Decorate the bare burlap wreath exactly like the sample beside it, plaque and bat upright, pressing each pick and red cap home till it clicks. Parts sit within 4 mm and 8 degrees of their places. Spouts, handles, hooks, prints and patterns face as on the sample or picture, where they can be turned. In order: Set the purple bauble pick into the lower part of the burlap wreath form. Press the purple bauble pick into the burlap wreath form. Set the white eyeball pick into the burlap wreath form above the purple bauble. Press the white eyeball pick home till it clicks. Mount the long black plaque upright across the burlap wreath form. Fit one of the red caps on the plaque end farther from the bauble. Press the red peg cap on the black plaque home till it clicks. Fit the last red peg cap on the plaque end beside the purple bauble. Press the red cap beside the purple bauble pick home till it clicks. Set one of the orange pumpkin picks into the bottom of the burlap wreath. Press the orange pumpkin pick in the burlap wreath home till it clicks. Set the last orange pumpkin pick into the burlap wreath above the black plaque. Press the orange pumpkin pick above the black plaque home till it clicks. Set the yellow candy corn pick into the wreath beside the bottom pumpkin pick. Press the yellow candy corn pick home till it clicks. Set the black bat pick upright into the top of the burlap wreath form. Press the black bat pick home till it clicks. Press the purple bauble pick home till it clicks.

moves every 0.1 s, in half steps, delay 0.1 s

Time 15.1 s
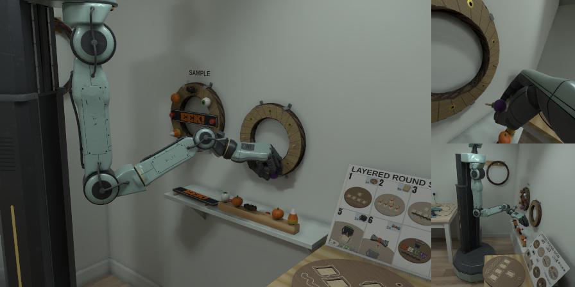C514 R549603574555578529582456463015t520532648i521578650m508554575r486551567e416602537

R506486499531516492500
R506486501531516492500
R506488503529514492500
R509490505523512493500
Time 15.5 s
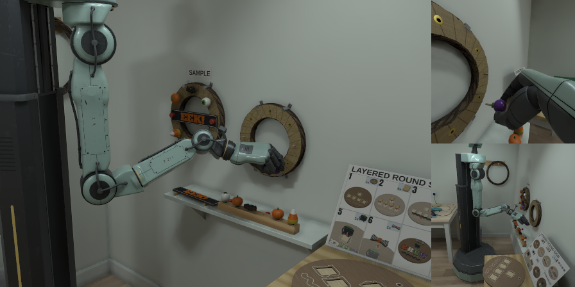C514 R551599575563568539575461446015t520532648i521578650m508554575r486551567e415602537

R511494509514506496500
R512498513
hold
R502500502
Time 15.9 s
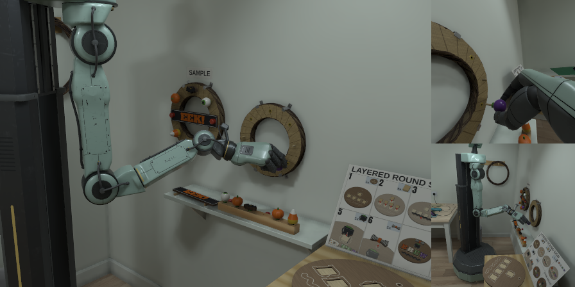C514 R553598577567561543571466438015t520532648i521578650m508554575r486551567e416602538

R500500500
hold
hold
R500502504500504500500
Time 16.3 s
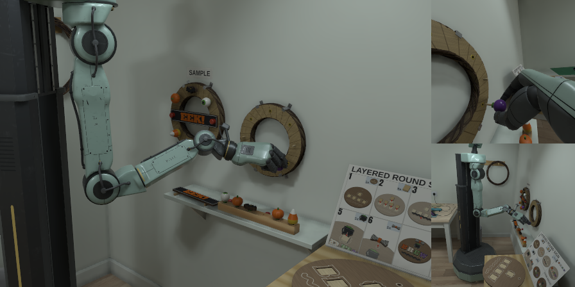C514 R553598577567561543571466438015t520532648i521578650m508554575r486551567e417602538

R501502506500506500500
R503502508
R505502507
R507500507
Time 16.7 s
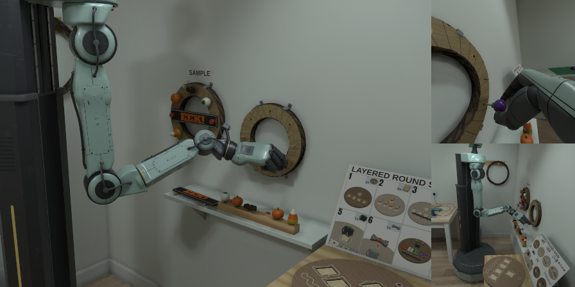C514 R554598578568561541569466436015t520532648i521578650m508554575r486551567e418602538

R507500509
R512500515
R516500518
R516500518
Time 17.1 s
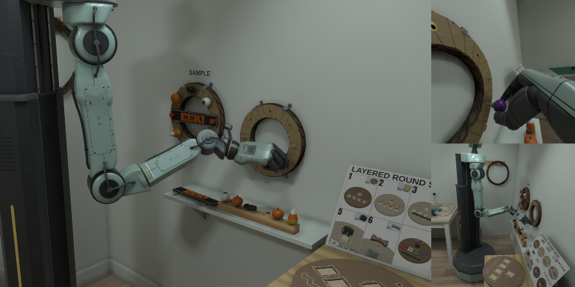C514 R556598581568561541569466436015t520532648i521578650m508554575r486551567e420602539

R512500515
hold
R502498502
hold
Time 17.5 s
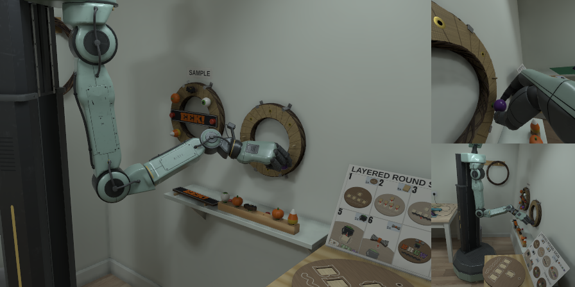C514 R558598583568561541569466436015t520532648i520578650m508554575r486551567e423602541

R500500500
Rt501507499i501493498
Rt500502500i500498500
Rt500499500i500501500
hold
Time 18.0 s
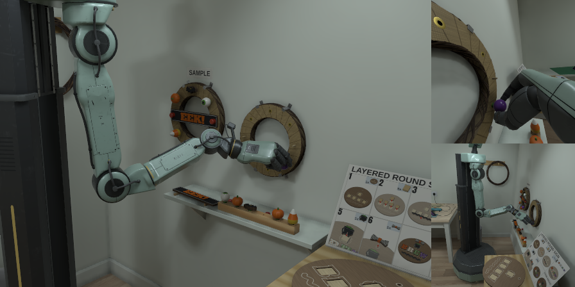C514 R558598583568561541569466436016t519531649i520579650m508554575r486551567e423602541

Rt500499500i500501500
Rt500499500
Rt500497500i499503500
Rt500496500i499503500
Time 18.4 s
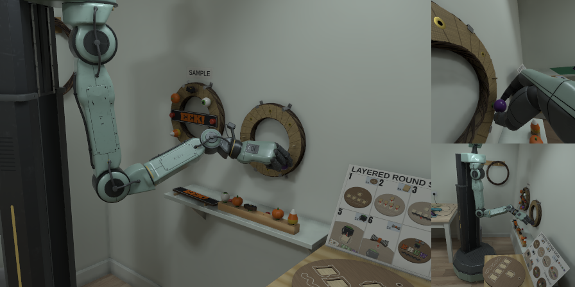C514 R558598583568561541569466436018t519530649i520581650m508554575r486551567e423602541

Rt501498500i500503500m500500501r500499501
Ri500502500m500499507r500498506
hold
Rm500500507r500499507
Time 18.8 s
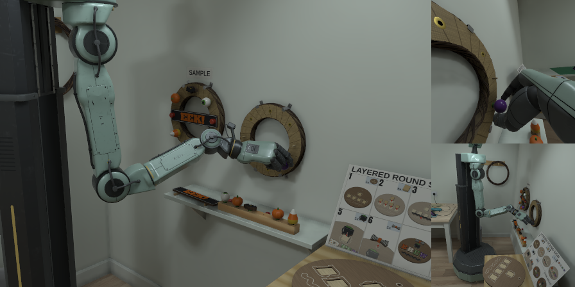C514 R558598584568561541569466436023t520527649i520584650m508553578r486550570e423602541

R498500498m500500503r500499506
R491500491m500500503r500499505
R481500480m500500503
R473500477
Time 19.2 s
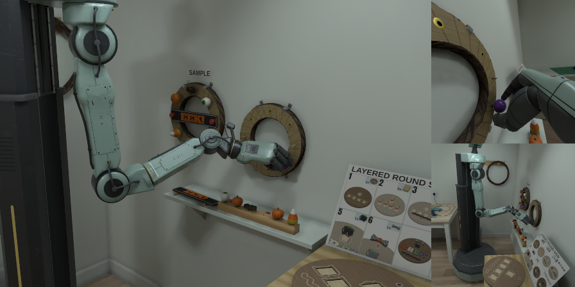C514 R557598582568561541569466436023t520527648i520585650m508552585r486548579e421602540

R467502480m500500503r500500501
R467506492m500500503
R472508505
R482508514
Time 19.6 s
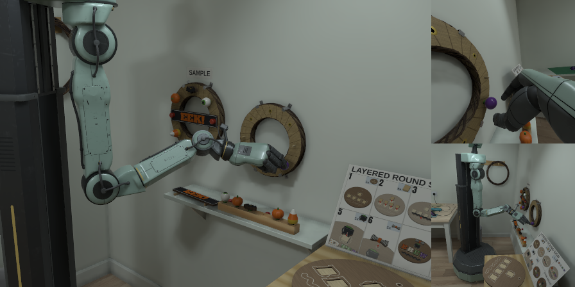C514 R550599579568561541569466436022t520527648i520585650m508552589r486548580e414602537

R490506519
R501506522
R511504521
R516504518
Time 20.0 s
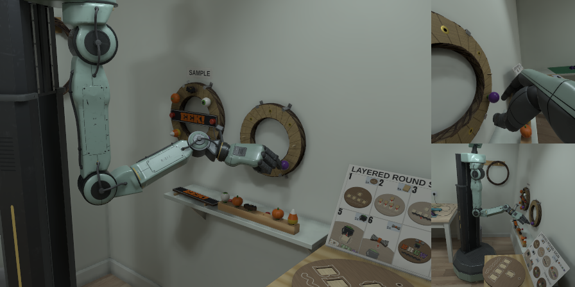C514 R549600583568561541569466436022t520527648i520585650m508552589r486548580e415602537

R516504514
R512502515t499500500
hold
Ri500499499
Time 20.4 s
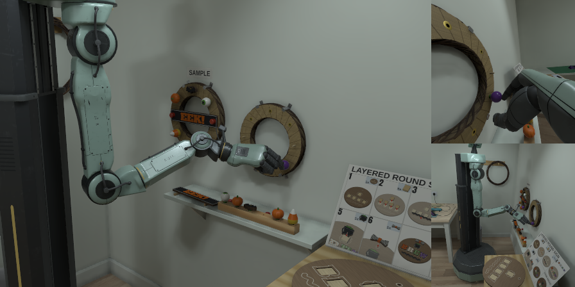C514 R550601584568561540568466435023t520527648i519586650m508552589r486548580e417602538

Ri500498499
R510500513
R510500513
R512502515i500497500
hold
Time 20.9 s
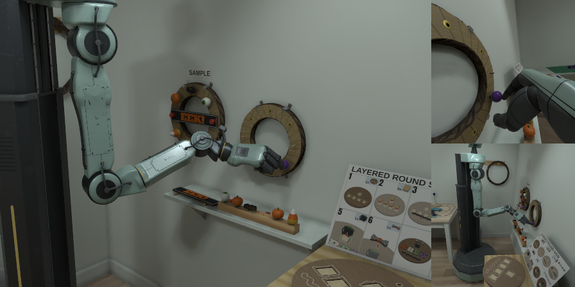C514 R551601584569561539568466435024t519527648i519587649m508552589r486548580e417602538

Ri500496500
hold
Ri501495500
R508498513t500499500i500496500
R494496501
R480494488498494500500
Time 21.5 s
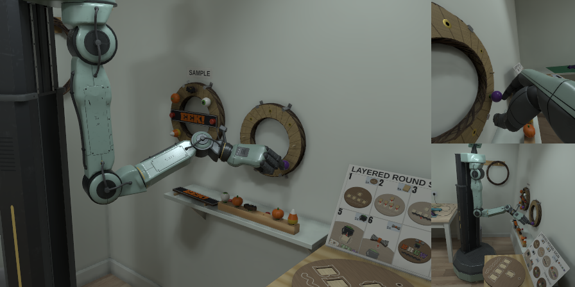C514 R551601584569561539568466435024t519527648i519587650m508552589r486548580e417602538

R474498485491492505500i500497500
R472500485483492508500i500500501
R471502495475490511500i500502500
R472506505471488513500
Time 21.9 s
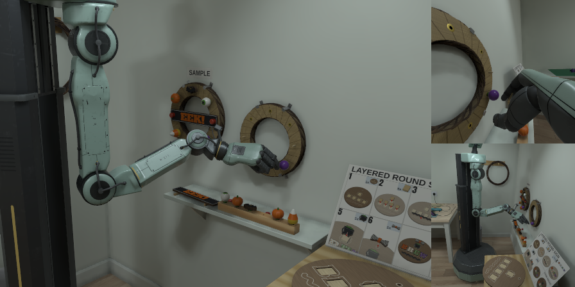C514 R546601582565566538572464440023t519526648i520584650m508552589r486548580e413602536

R471508512470488516500
R470510516468488516500
R468510520468488516500
R469512524468488516500
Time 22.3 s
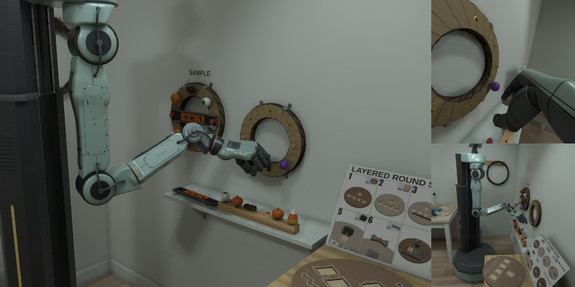C514 R538604584553582524581460458024t519526648i520586650m508552589r486548580e414602536

R467514528468486516500
R467514530468486516500
R467516530468486516500
R467518530468488516500
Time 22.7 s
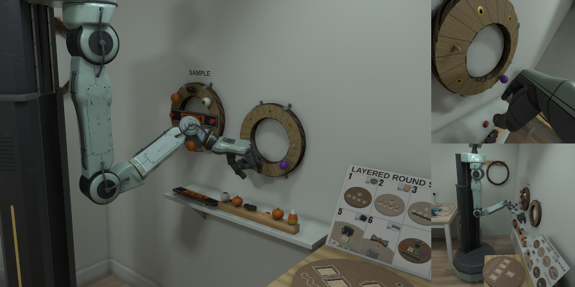C514 R531606588543590510588461474024t519526648i520586650m508552589r486548580e416602538

R470518532470488516500
R470520532470488518500
R470520532468486518500
R470522532468486516500
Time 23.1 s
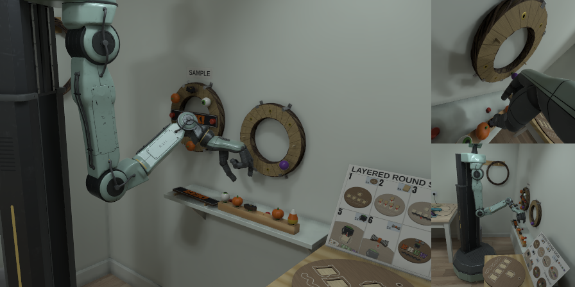C514 R523611594532594490594468491024t519526648i520586650m508552589r486548580e421602542

R472522532468488516500
R473524529468488516500
R475526527470488516500
R477528523470488516500
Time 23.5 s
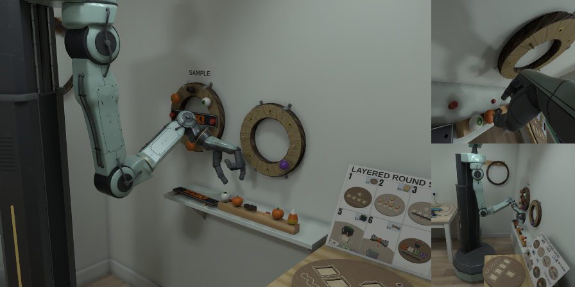C514 R516616600523592469597479507024t519526648i520586650m508552589r486548580e425601549

R480528520470488516500
R484530516470488516500
R487532512475490513500
R491534505481492510500
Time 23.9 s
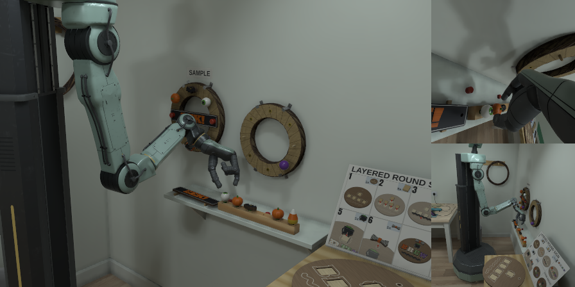C514 R511623604515584448598495521024t519526648i520586650m508552589r486548580e428600556

R496534498489496507500
R501534492496498502500
R503528492
R501520492
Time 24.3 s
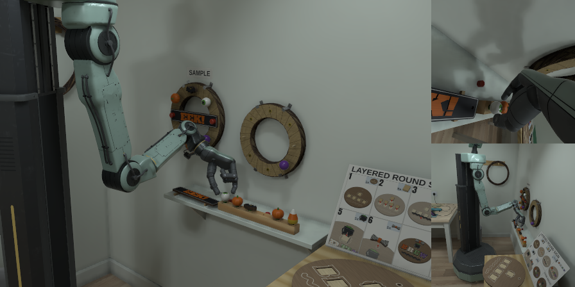C514 R510629603514580442597500524024t519526648i520586650m508552589r486548580e428600556

hold
R500502500
hold
R500500500
Rt501502500i500499500
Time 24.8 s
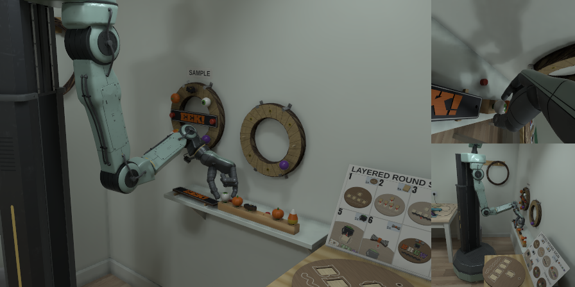C514 R511632602514581442597500524024t519526648i520586650m508552589r486548580e427600554

R500500498t500505500i500496500
R500502496
Rt500504500i500496500
Rt500504500i500496500
Ri500496500
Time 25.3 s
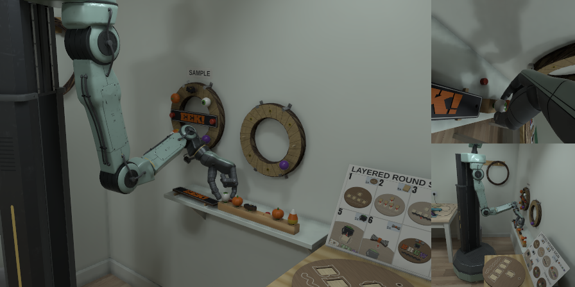C514 R511632602514581442597500524016t519532649i520581650m508552589r486548580e427600554

Rt500499500i500499500
Rt501503499i501496499r500500499
R500498500t501507498i501493498m500500496r500500497
R500490500t501509498i501492498r500500496
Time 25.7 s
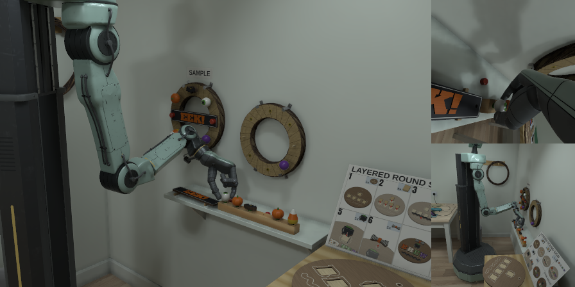C514 R511632602514581442597500524015t520532648i521580650m508552589r486548579e427600554

R500480500t501509498i501492498m500500496r500500496
R500468500m500500496r500500497
R502458500502500500500i501492498m500500496r500500497
R509452493509504495500m500500496r500501497
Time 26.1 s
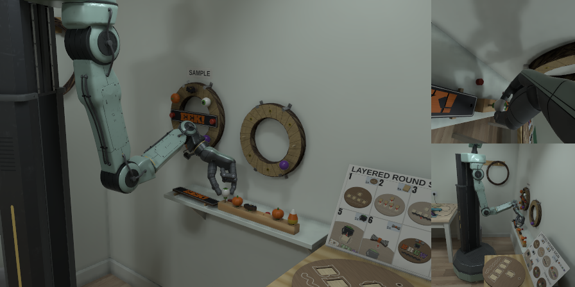C514 R511627602514581443597500524014t520533648i521579650m508553583r486548574e427600555

R516452484519506490500t501509498i501491498m500500496r500501497
R524452479525506487500m500500496r500501497
R527450477528506485500r500501497
R529450474530508482500m500501498r500501497
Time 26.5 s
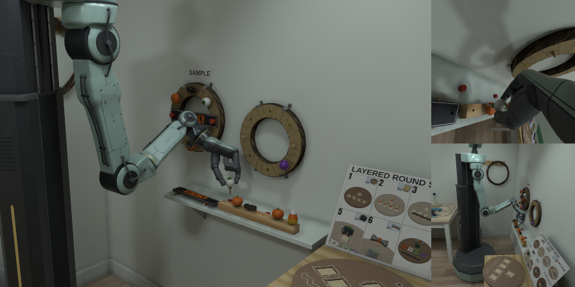C514 R516615598520588458597487518014t520533648i520579650m508553577r486550570e427601551

R531450474530508482500
R531452472530508482500m500501499r500502499
R529452472532508480500
R529450474532508480500
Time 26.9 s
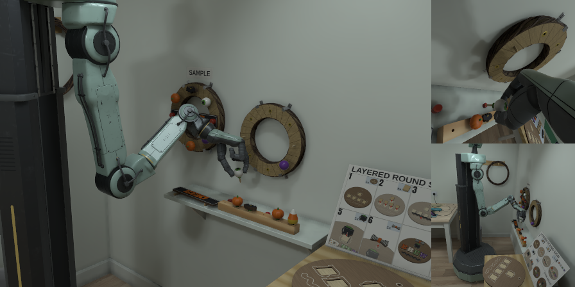C514 R522606594528593475596473509014t520533648i520579650m508554576r486552568e425601547

R529452474532508482500
R531454474532508482500
R531454474532510482500
R529452474532510480500
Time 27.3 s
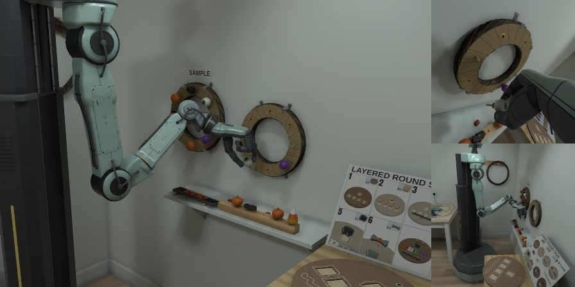C514 R530594589541591499591459492015t520533648i520579650m508554576r486552568e423602543

R529454474532508480500
R529456474532508482500
R529456474532508482500
R529456474532508480500
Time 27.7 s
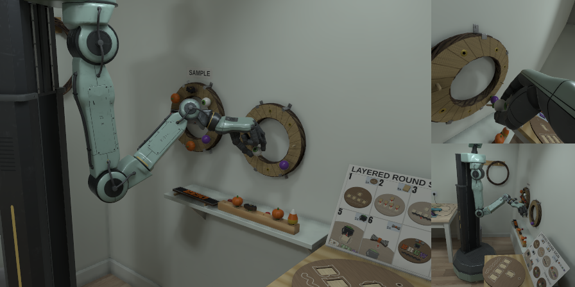C514 R536585585552584515585452477015t520533648i520579650m508554576r486552568e421602541

R529456474530508480500
R529456476530508482500
R531458476532508482500
R532458478532508482500
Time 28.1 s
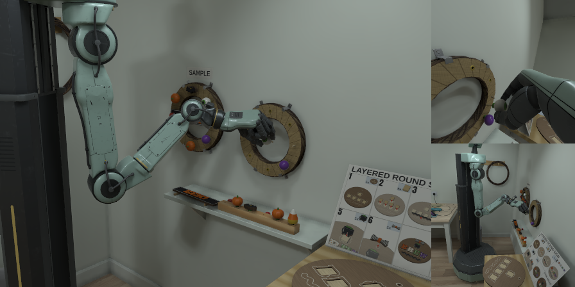C514 R544574580564570531576448461015t520533648i520579650m508554576r486552568e420602540

R530460478530510482500
R526464483526508485500
R525472489521506487500
R520484500511504493500
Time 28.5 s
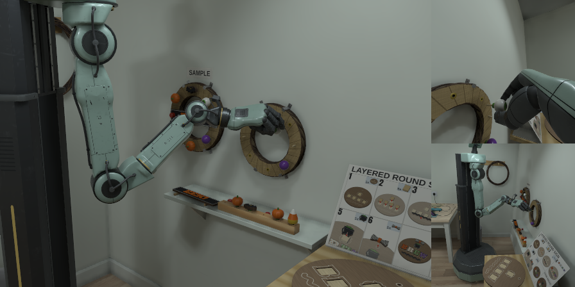C514 R550565576573555540567450445015t520533648i520579650m508554576r486552568e422602540

R515494508
R507498509
R502500504500500498500
hold
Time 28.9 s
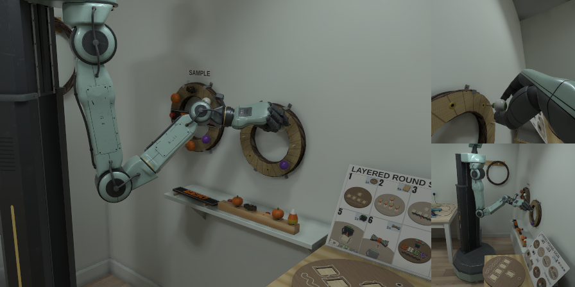C514 R553564577575552541565450443015t520533648i520579650m508554576r486552568e425602541

hold
hold
hold
R501500506497502504500
R503498508495502507500
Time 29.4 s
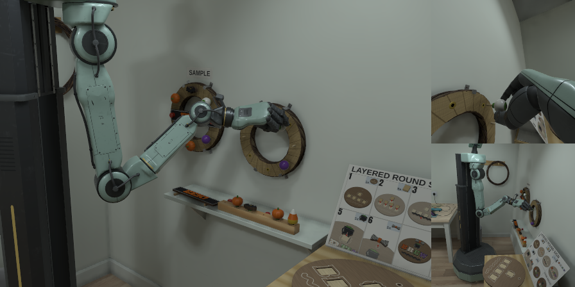C514 R553564577575552541565450443015t520533648i520579650m508554576r486552568e424602541

R505498509495502505500
R505500507
R505500507
R507498509
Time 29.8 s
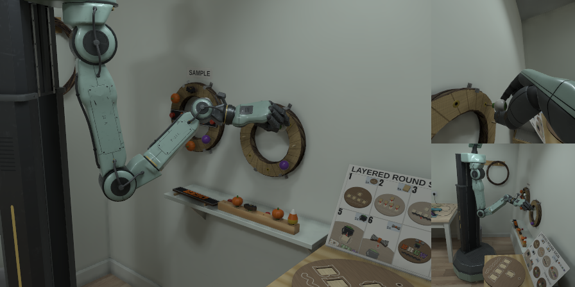C514 R554564579574555538566450444015t520533648i520579650m508554576r486552568e428601543

R514500514
R518500518
R516500518
R512500515
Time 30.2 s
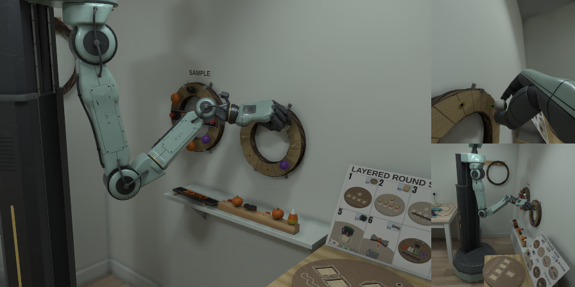C514 R557564582574555538566450444015t520533648i520579650m508554576r486552568e431601544

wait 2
R500500500
hold
Rt500507499i501494499
Rt500502500i500498500
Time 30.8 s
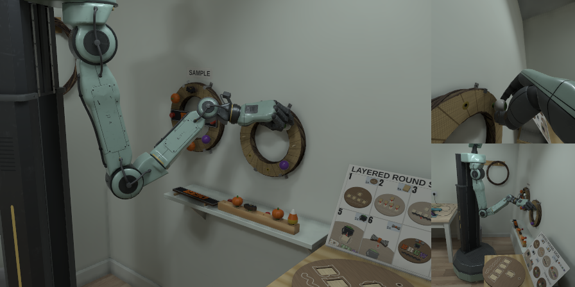C514 R558564584574555538566450444015t520533648i520579650m508554576r486552568e432601545

Rt500499500i500500499
Ri500500499
Rt500499500i500501500
hold
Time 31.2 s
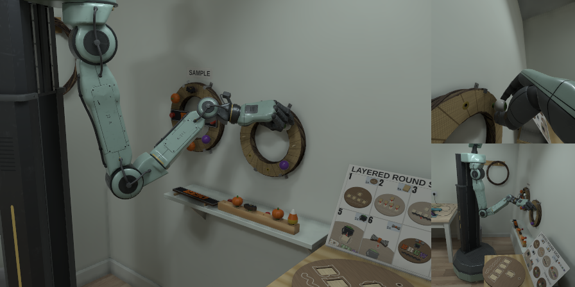C514 R558564584574555538566450444017t519531648i520580649m508554576r486552568e432601545

Rt501497499i500503500
Rt501498500i500502500
Rt500498500m500499503r500499502
Ri500501500m500499507r500497507
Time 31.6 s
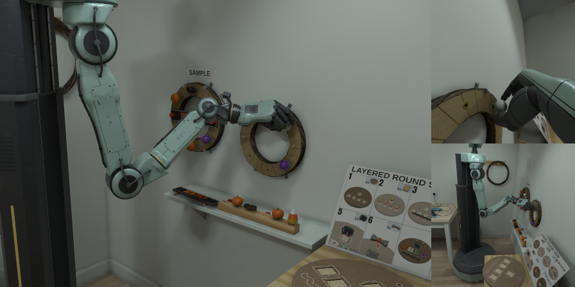C514 R558564584574555538566450444020t520529648i520583650m508554576r486552568e432601545

R498500498i500502500m500500507r500497508
R491500489t500499500m500500507r500498508
R481500480m500500503
R473502475m500500503r500500503
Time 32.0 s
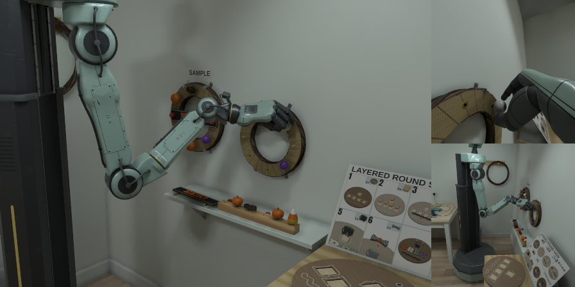C514 R558564583574555538566450444022t520528648i520585650m508553584r486549576e431601545

R467506480m500500503
R467508492
R472514503m500500502
R482514514
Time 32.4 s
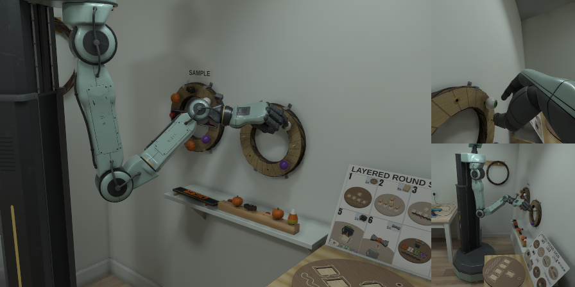C514 R550565579574555538566450444022t520528648i520585650m508553588r486549579e423602541

R492510517
R502508520
R513506521
R516504518
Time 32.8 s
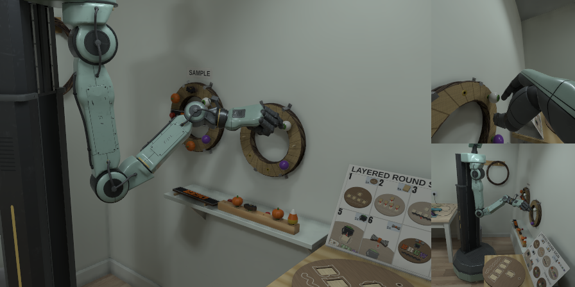C514 R549567582574555538566450444022t520528648i520585650m508553589r486549579e422602541

R516504518i500500501
R516506518
hold
hold
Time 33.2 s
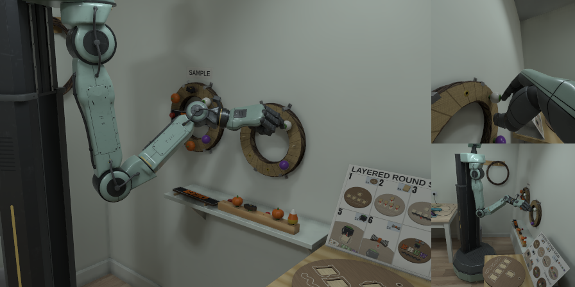C514 R550567583575554537564450442021t520528648i520583650m508553589r486549579e424602542

R500504504i500503501
R489502491
R483502480
R479498476i499500500
